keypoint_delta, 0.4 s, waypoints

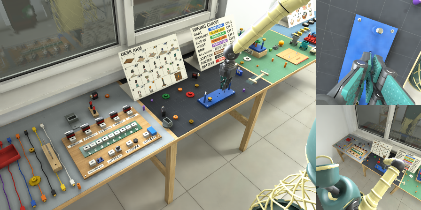R 401 943 1237, 0 100 0, 61 0 -80, 5. Base. Camera 1017, 0 66 75, 100 0 0

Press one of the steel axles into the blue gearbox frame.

R500504500503500496497500504 B500500499
